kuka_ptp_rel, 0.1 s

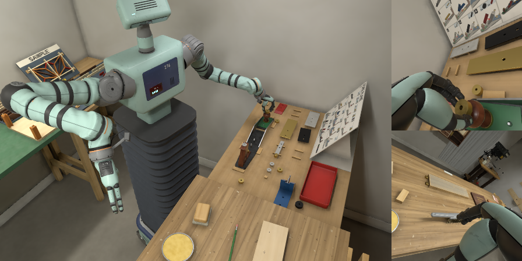R joints 30 114 -28 118 -122 73 -136, 397 -467 420, 0 0 -100, 87 -50 0, 81, tips 13 -10 103, 18 89 104, 3 90 105. L joints -22 38 15 106 34 -83 84, 263 566 88, 1 0 -100, -45 -89 0, 23, tips 13 -21 105, 20 -57 105, 5 -56 106. Torso joints 432. Base. Camera 946 -677 1081, -55 54 -63, 72 69 -5

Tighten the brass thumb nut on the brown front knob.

L: PTP_REL {A1 -3.05, A2 4.52, A3 -1.24, A4 -0.73, A5 3.09, A6 10.16, A7 -9.73}
L: GRIP(18.5)
L: SET_index({index_x 0.0, index_y -1.4, index_z -0.1})
